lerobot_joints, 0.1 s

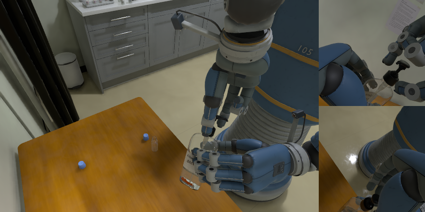R joints 112 -4 65 53 -47 -94 -153, 716 65 293, 34 21 -92, -85 -34 -40, 60, tips 26 32 198, 42 118 200, 11 118 199, -18 64 107. L joints 115 0 2 112 -26 85 57, 749 87 204, 48 -81 -34, -86 -34 -39, 39, tips 27 -40 198, 37 -105 199, 7 -104 199, -22 -102 194. Torso joints 238. Camera 1026 271 679, -40 -61 -69, -84 55 0
{"right_j1.pos": 112.4, "right_j2.pos": -4.5, "right_j3.pos": 64.9, "right_j4.pos": 52.9, "right_j5.pos": -47.0, "right_j6.pos": -94.2, "right_j7.pos": -153.2, "right_grip.pos": 39, "right_thumb_x.pos": 26.2, "right_thumb_y.pos": 31.6, "right_thumb_z.pos": 197.9, "right_index_x.pos": 41.5, "right_index_y.pos": 117.5, "right_index_z.pos": 199.6, "right_middle_x.pos": 11.0, "right_middle_y.pos": 118.0, "right_middle_z.pos": 199.3, "right_ring_x.pos": -18.2, "right_ring_y.pos": 64.4, "right_ring_z.pos": 106.7, "left_j1.pos": 114.8, "left_j2.pos": 0.5, "left_j3.pos": 2.4, "left_j4.pos": 112.5, "left_j5.pos": -25.7, "left_j6.pos": 85.1, "left_j7.pos": 57.4, "left_grip.pos": 25, "left_thumb_x.pos": 26.9, "left_thumb_y.pos": -39.9, "left_thumb_z.pos": 197.8, "left_index_x.pos": 37.0, "left_index_y.pos": -105.3, "left_index_z.pos": 199.0, "left_middle_x.pos": 7.4, "left_middle_y.pos": -104.5, "left_middle_z.pos": 199.4, "left_ring_x.pos": -21.9, "left_ring_y.pos": -102.4, "left_ring_z.pos": 193.6, "t1.pos": 237.9}

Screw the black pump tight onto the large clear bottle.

{"right_j1.pos": 115.0, "right_j2.pos": -8.2, "right_j3.pos": 63.1, "right_j4.pos": 57.5, "right_j5.pos": -58.1, "right_j6.pos": -96.9, "right_j7.pos": -169.1, "right_grip.pos": 39, "right_thumb_x.pos": 25.9, "right_thumb_y.pos": 32.2, "right_thumb_z.pos": 198.1, "right_index_x.pos": 41.5, "right_index_y.pos": 117.7, "right_index_z.pos": 199.6, "right_middle_x.pos": 11.1, "right_middle_y.pos": 117.8, "right_middle_z.pos": 199.1, "right_ring_x.pos": -18.2, "right_ring_y.pos": 64.5, "right_ring_z.pos": 107.0, "left_j1.pos": 114.9, "left_j2.pos": 0.4, "left_j3.pos": 2.5, "left_j4.pos": 112.5, "left_j5.pos": -25.7, "left_j6.pos": 85.1, "left_j7.pos": 57.4, "left_grip.pos": 16, "left_thumb_x.pos": 27.1, "left_thumb_y.pos": -62.9, "left_thumb_z.pos": 191.9, "left_index_x.pos": 36.8, "left_index_y.pos": -91.3, "left_index_z.pos": 195.2, "left_middle_x.pos": 8.1, "left_middle_y.pos": -97.8, "left_middle_z.pos": 197.3, "left_ring_x.pos": -21.8, "left_ring_y.pos": -99.7, "left_ring_z.pos": 192.8, "t1.pos": 237.1}
